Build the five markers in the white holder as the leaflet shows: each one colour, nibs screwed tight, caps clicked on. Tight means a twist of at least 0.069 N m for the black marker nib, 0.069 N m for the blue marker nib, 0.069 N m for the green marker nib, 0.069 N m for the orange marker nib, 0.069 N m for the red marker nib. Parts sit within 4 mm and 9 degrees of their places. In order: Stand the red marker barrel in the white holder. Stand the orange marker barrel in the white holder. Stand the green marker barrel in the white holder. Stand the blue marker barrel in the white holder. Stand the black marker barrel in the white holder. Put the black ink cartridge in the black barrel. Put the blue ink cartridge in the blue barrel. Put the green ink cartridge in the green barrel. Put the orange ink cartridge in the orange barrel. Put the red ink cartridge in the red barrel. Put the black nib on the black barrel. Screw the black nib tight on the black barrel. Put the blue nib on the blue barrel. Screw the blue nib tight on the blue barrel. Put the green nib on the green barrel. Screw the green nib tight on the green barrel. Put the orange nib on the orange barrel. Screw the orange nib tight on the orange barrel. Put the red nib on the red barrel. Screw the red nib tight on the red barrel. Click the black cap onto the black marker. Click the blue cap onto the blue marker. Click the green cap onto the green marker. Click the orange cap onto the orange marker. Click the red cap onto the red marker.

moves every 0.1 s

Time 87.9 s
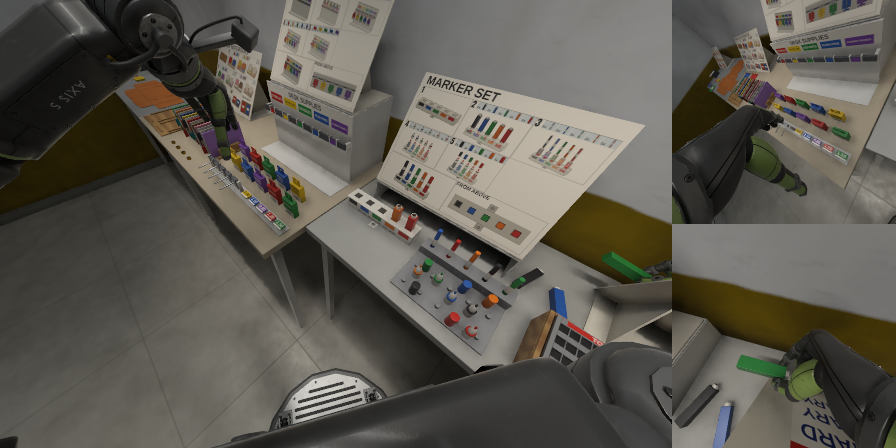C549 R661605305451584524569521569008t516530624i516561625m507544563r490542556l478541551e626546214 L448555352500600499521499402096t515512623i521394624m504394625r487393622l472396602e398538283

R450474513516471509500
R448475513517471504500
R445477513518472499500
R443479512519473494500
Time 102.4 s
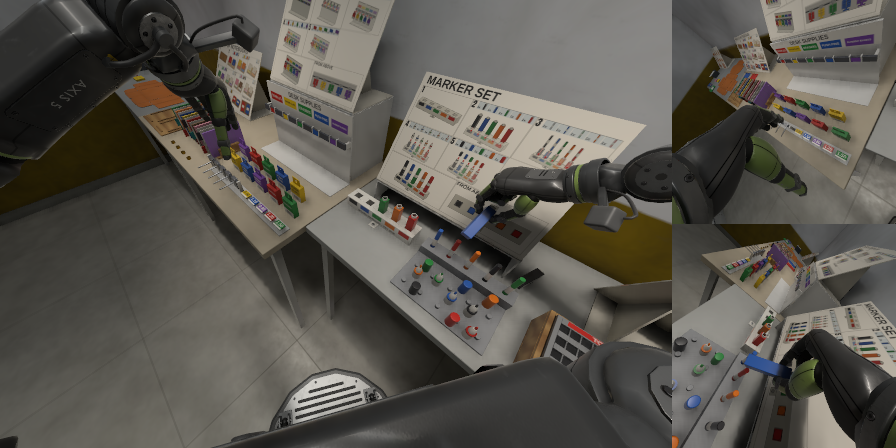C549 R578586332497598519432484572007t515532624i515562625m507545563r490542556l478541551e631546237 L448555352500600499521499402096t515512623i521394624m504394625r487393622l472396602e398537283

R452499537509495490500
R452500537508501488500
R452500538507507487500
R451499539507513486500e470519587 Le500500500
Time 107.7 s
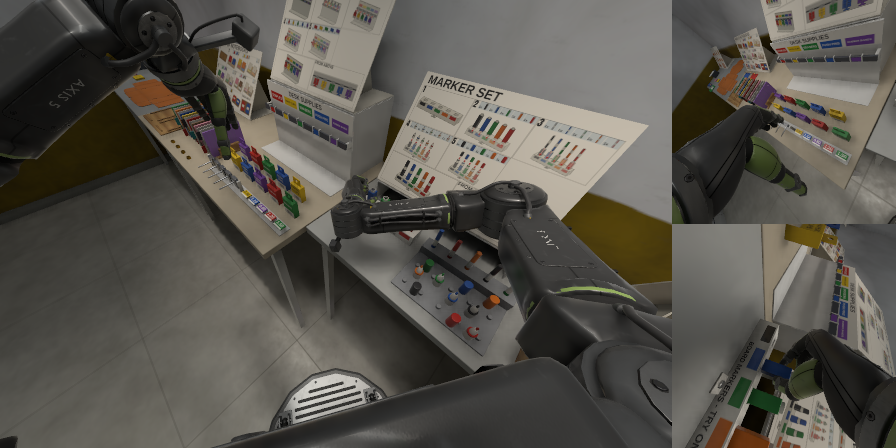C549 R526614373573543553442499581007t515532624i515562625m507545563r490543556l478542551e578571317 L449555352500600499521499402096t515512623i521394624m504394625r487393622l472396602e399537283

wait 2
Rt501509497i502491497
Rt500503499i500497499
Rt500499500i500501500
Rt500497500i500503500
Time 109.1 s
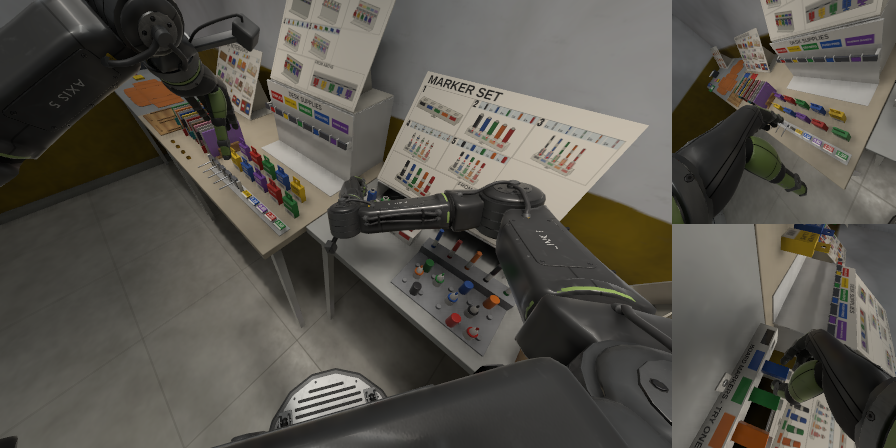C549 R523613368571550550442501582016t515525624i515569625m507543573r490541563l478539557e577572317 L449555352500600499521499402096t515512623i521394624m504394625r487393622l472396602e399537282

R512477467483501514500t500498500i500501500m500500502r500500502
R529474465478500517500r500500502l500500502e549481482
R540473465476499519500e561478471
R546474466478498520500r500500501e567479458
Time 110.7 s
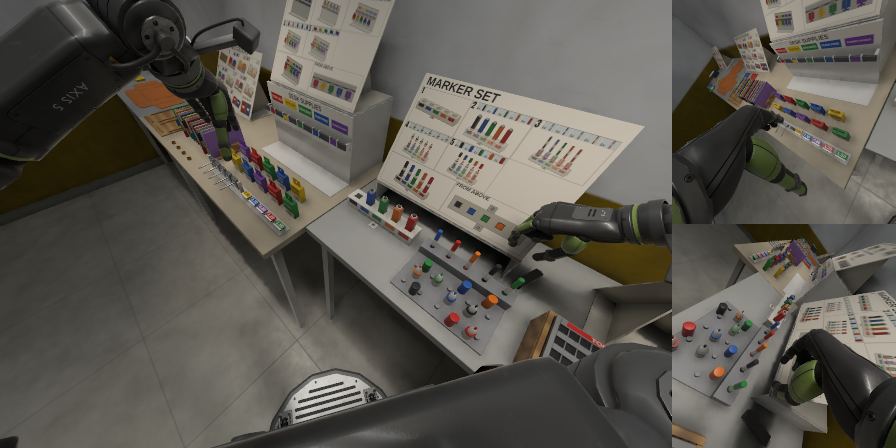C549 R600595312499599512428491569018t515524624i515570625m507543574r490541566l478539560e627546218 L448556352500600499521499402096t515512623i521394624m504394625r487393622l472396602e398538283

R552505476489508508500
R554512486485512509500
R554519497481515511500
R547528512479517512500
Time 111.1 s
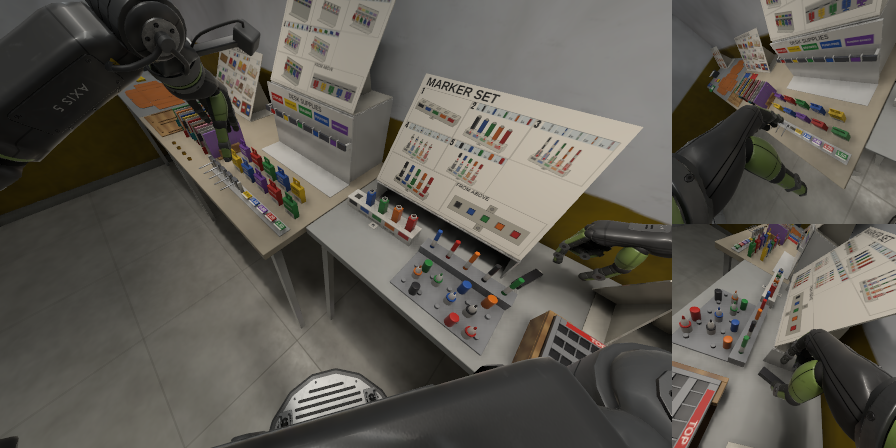C549 R623602307483598491444498583018t515524624i515570625m507543574r490541566l478539560e628546219 L448556353500600499521499402096t515512623i521394624m504394625r487393622l472396602e398538283

R537535524479518511500
R520535526484514508500
R505530521490508504500
R497520512495504501500
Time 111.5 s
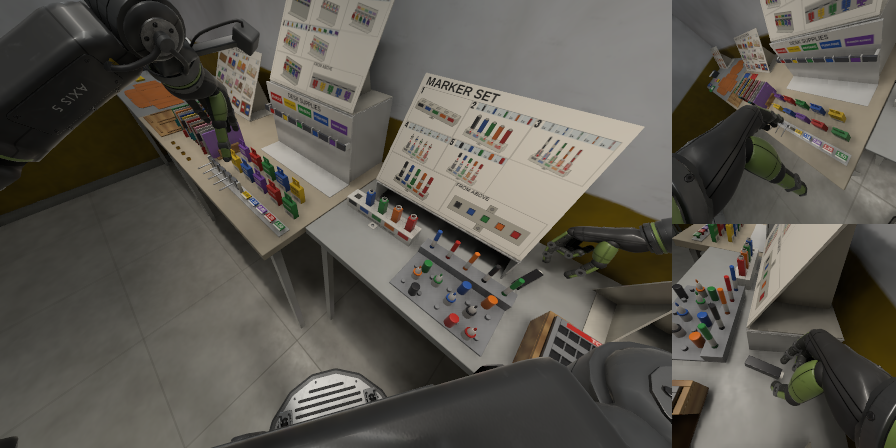C549 R630616315469592474458511590018t515524624i515570625m507543574r490541566l478539560e631548238 L448556352500600499521499402096t515512623i521394624m504394625r487393622l472396602e398538283

R495510505498502500500
R497504501
hold
hold
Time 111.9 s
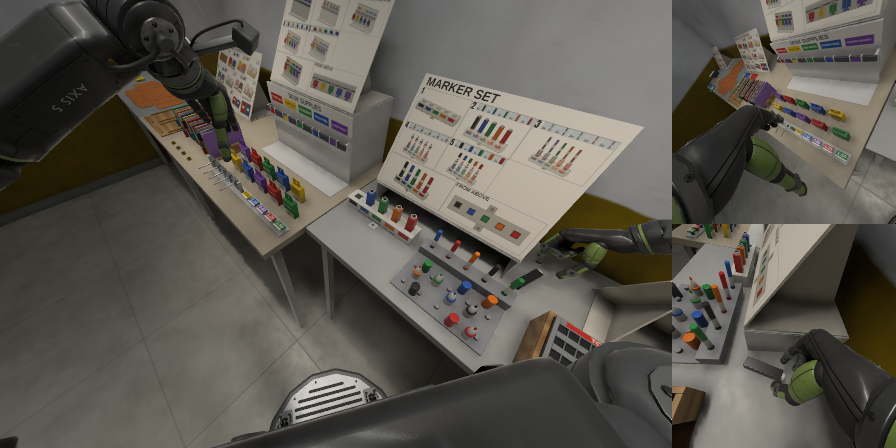C549 R629618316468591474460512591018t515524624i515570625m507543574r490541566l478539560e632549241 L448556352500600499521499402096t515512623i521394624m504394625r487393622l472396602e398538283

hold
hold
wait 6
R498498499
hold
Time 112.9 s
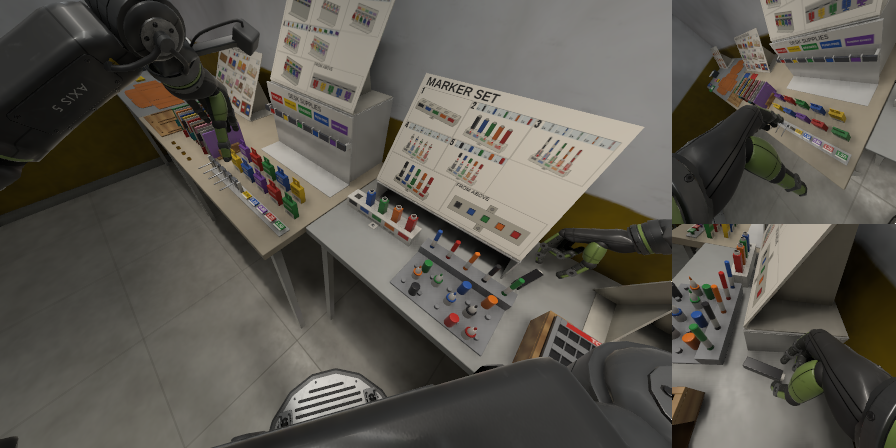C549 R629618317469591474459512591018t515524624i515570625m507543574r490541566l478539560e632549241 L448556352500600499521499402096t515512623i521394624m504394625r487393622l472396602e398538283

R499499499
hold
R498504499
R494514500
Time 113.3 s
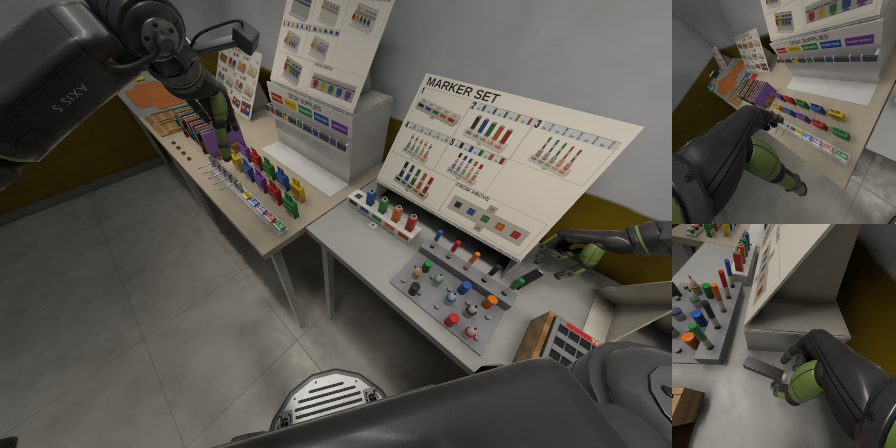C549 R628619316469591474460512591018t515524624i515570625m507543574r490541566l478539560e632549241 L448556352500600499521499402096t515512623i521394624m504394625r487393622l472396602e398538283

R492519500
R494518499
R496513498t500504500i499496500
R498506498
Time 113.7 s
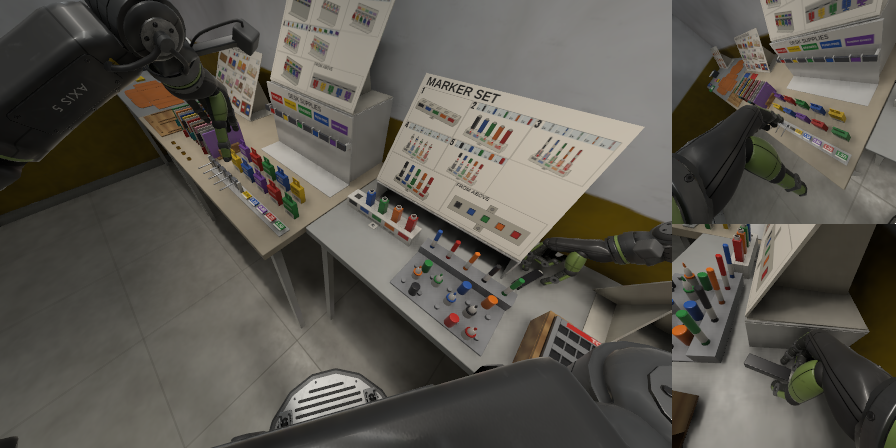C549 R626628316469591474459512591015t515525624i515568625m507543574r490541566l478539560e632550243 L448556352500600499521499402096t515512623i521394624m504394625r487393622l472396602e398538283

R499502498i500495500
Rt500503500i501495500
R499498499t500503500i501495500
Ri500495500
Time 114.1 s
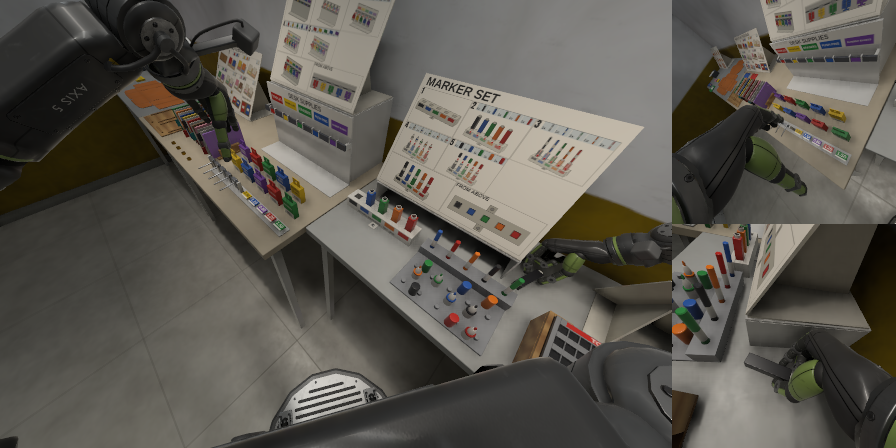C549 R626628316469591474460512591009t515529624i516563626m507543574r490541566l478539560e632550244 L448556352500600499521499402096t515512623i521394624m504394625r487393622l472396602e398538283

Rt500503500i500495500
Rt500502500i500497499
Rt500507498i501493497m500501499r500500498l501500498
R501493498t501512497i502489496m500500497r500500497
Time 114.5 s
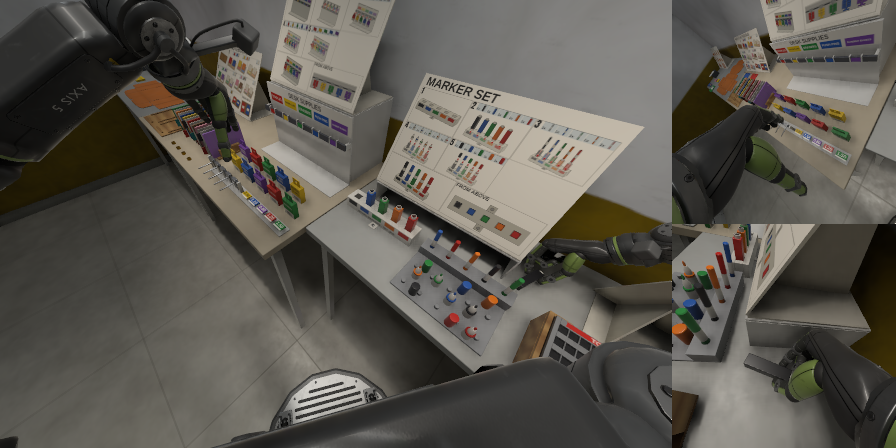C549 R626628316469591474459512591008t515529624i515561625m507543573r490541565l478539559e632550244 L448556352500600499521499402096t515512623i521394624m504394625r487393622l472396602e398538283

R503484496t501513496l501500497
R503472492503500499500i502488497m500500497r500500497
R503460488505499499500m500500497r500500497l501500498
R498451484510497498500t501511497i502487496m500500497l501500498
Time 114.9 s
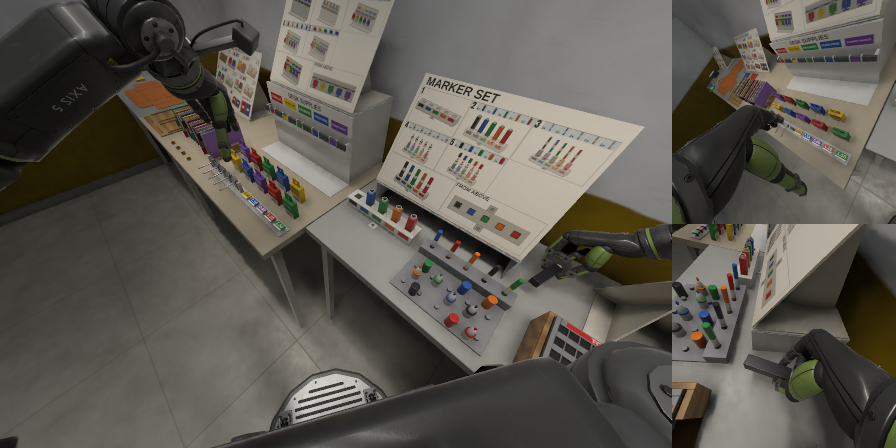C549 R628614313470593479459507591007t515531624i516561626m507544569r490540561l479539556e631548236 L448556352500600499521499402096t515512623i521394624m504394625r487393622l472396602e398538283

R489446480517495496500m500500497r500500497l500500498
R476448482522490493500
R461456489524485492500m500500497r500501497l500500498
R452468502518481492500
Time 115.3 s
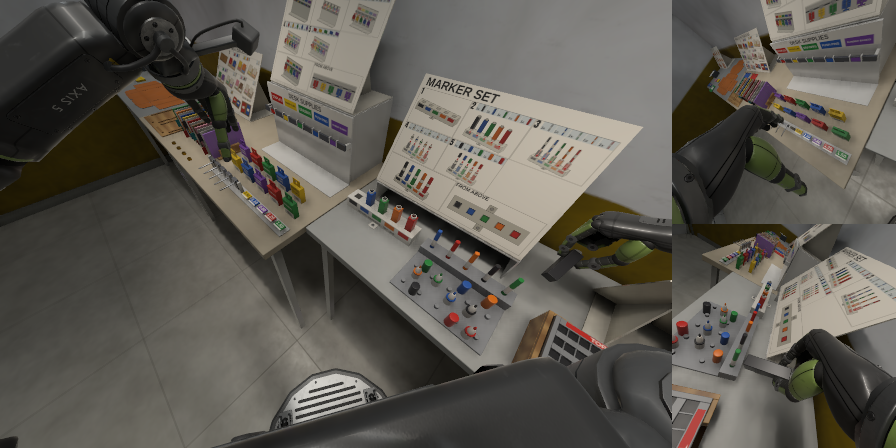C549 R618595309481598504446486583007t515531624i516561626m507544566r490541559l479539554e626547216 L448556352500600499521499402096t515512623i521394624m504394625r487393622l472396602e398538283

R448480518508479492500m500500497r500501498l500501498
R448488531501479492500
R450494536496482491500e514500559
R450496538495487491500m500501499r499501499l500501499
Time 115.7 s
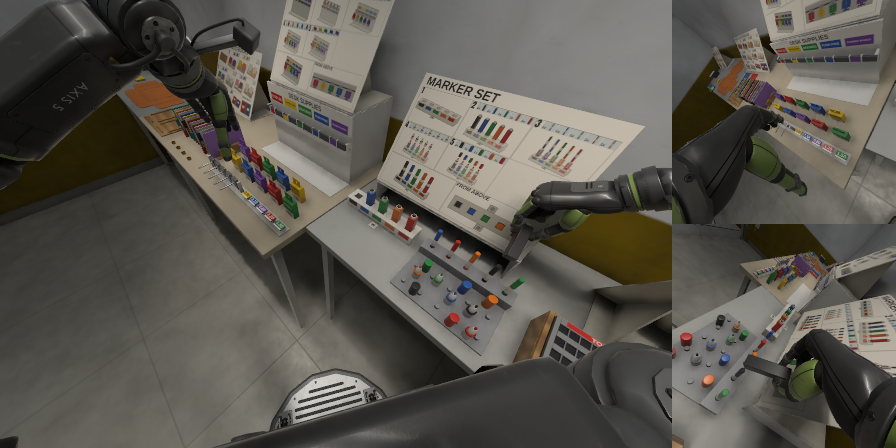C549 R594589322494600503420494560007t515531624i516561626m507544564r490541557l478540552e631546231 L448556352500600499521499402096t515512623i521394624m504394625r487393622l472396602e398537283

R451497538496492491500
R450497538499496491500
R451497537502501491500
R451497536506506491500
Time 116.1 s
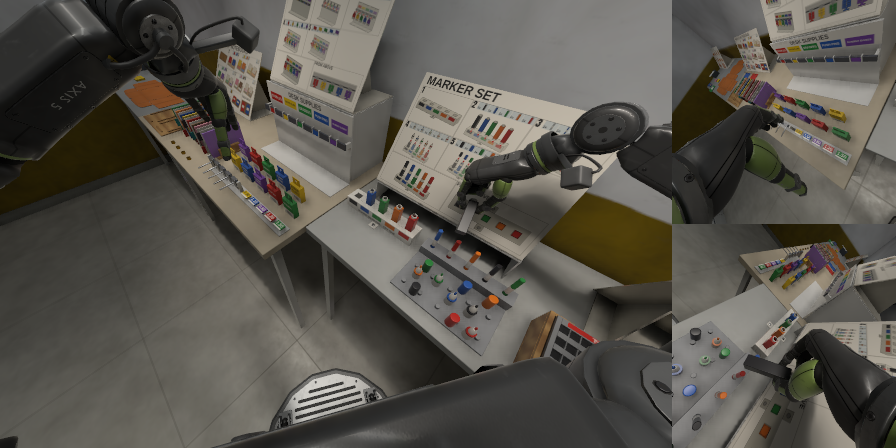C549 R572588339508600502418505557007t515531624i516561626m507545563r490542556l478541551e630550261 L448556352500600499521499402096t515512623i521394624m504394625r487393622l472396602e398538283

R451497535510510491500
R451497534513512491500
R451497534515514491500
R450498534517516490500e464509557
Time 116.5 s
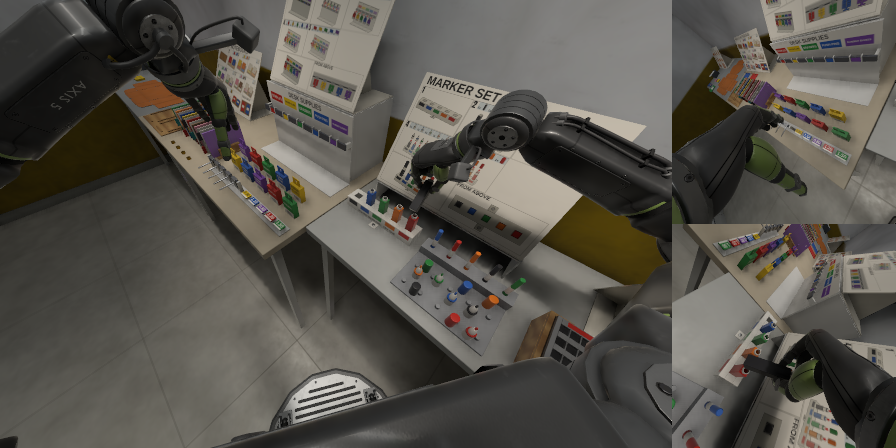C549 R554588353521597515429505570007t515531624i516561626m507545563r490542556l478541551e621556285 L448556352500600499521499402096t515512623i521394624m504394625r487393622l472396602e398537283

R450498533520516489500
R450499534522515487500
R450502535524514486500
R451509534524509482500
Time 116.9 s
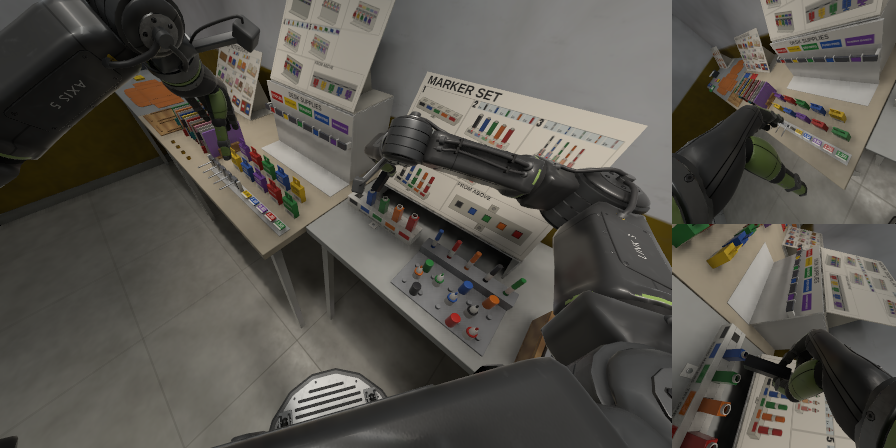C549 R533588369543583536446491584007t515531624i516561626m507545563r490542556l478541551e598560309 L448555352500600499521499402096t515512623i521394624m504394625r487393622l472396602e399537283

R456519533522502477500e440511531
R467527526518497478500e453510519
R484532514511495483500e476514507
R498529505505495490500
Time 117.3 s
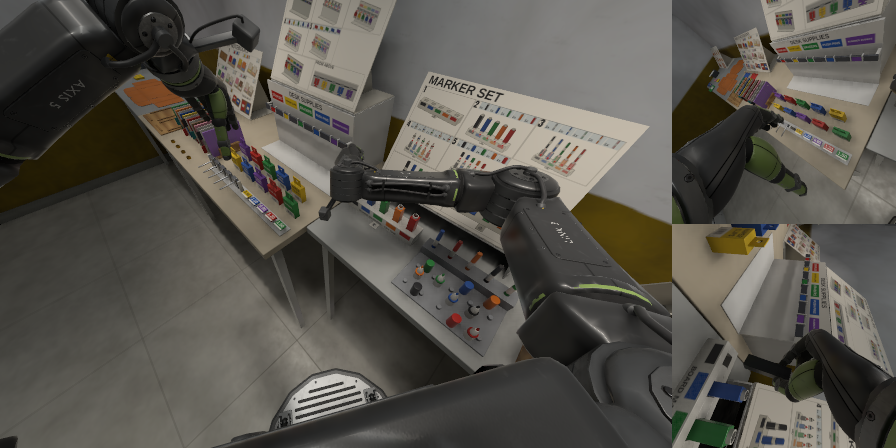C549 R519599381563555556441487579007t515531624i516561626m507545563r490542556l478541551e578565318 L449555352500600499521499402096t515512623i521394624m504394625r487393622l472396602e399537282

R503521501
R504510500
R502504499
hold
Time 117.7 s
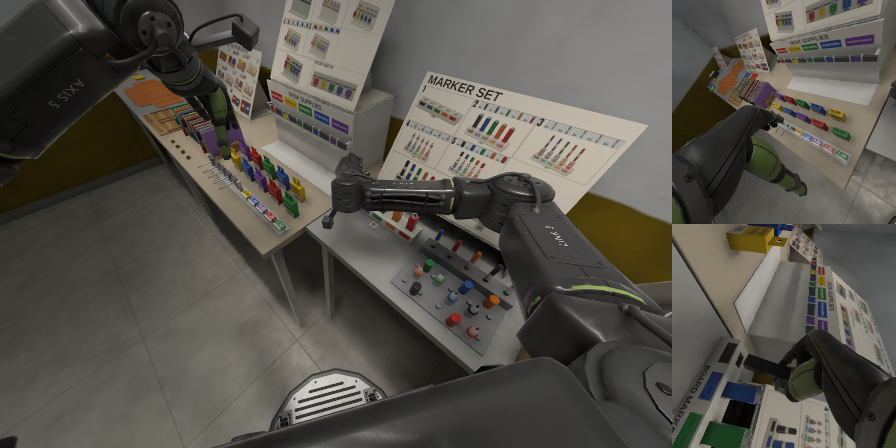C549 R519603382563553557439487578007t515531624i516561626m507545563r490542556l478541551e578568318 L449555352500600499521499402096t515512623i521394624m504394625r487393622l472396602e399537282

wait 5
R501498499
hold
hold
R500499499
hold
hold
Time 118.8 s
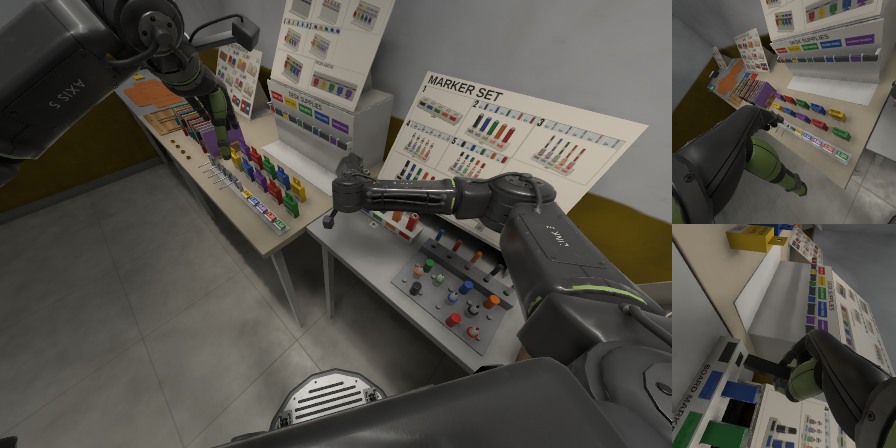C549 R520603382563553557439488578007t515531624i516561626m507545563r490542556l478541551e578568318 L449555352500600499521499402096t515512623i521394624m504394625r487393622l472396602e399537283

R500501499500499501500
R500503499501498502500
R501504500501498503500
R501504499500498502500
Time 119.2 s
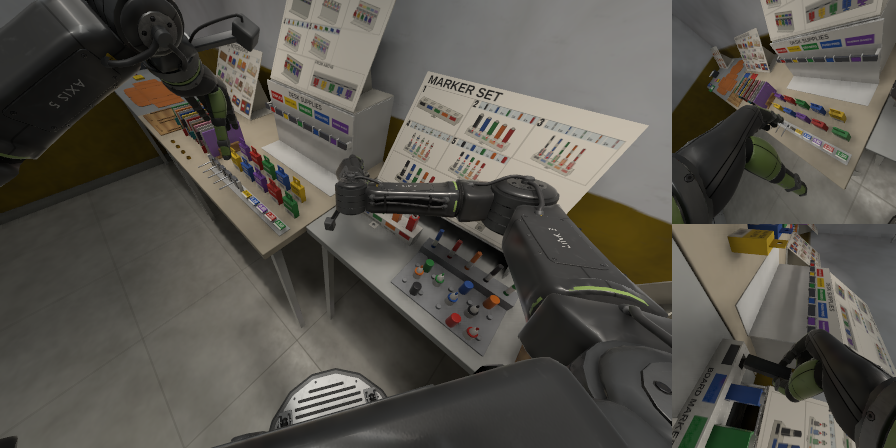C549 R519605382560554559438485577007t515531624i516561626m507545563r490542556l478541551e580569317 L449555352500600499521499402096t515512623i521394624m504394625r487393622l472396602e399537283

R500503499500499501500
R501502500
R502500501
R504499501
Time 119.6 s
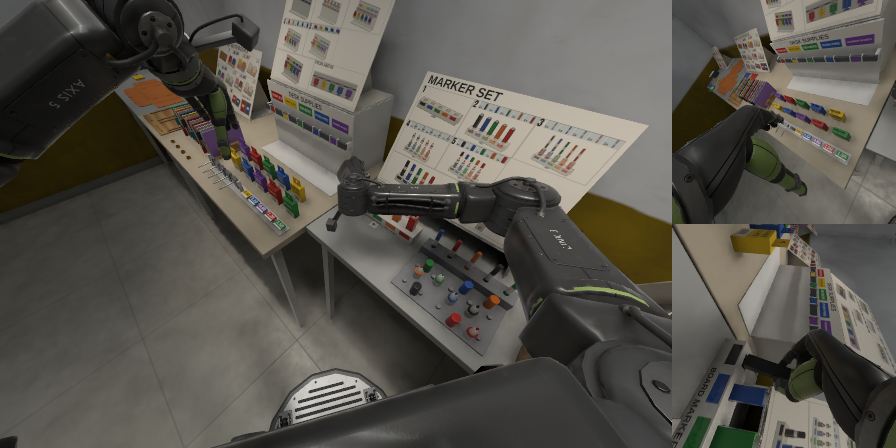C549 R520606382559555559437485576007t515531624i516561626m507545563r490542556l478541551e580570316 L449555352500600499521499402096t515512623i521394624m504394625r487393622l472396602e399537283

R505499499
R504499497
R501500497500500497500
R497501498500500494500
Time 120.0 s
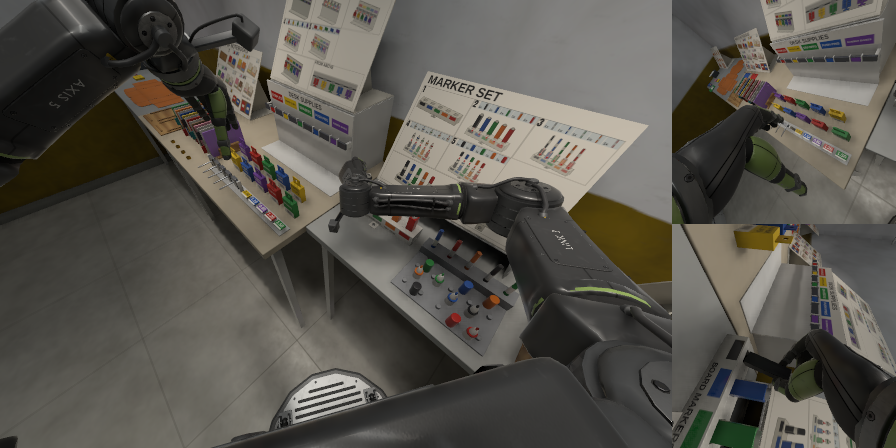C549 R521607382560553559437487576007t516531624i516561626m507545563r490542556l478541551e581570316 L449555352500600499521499402096t515512623i521394624m504394625r487393622l472396602e399537283

R494501499500500492500
R493502499500500492500
R495502499500500493500
R495502499500500494500
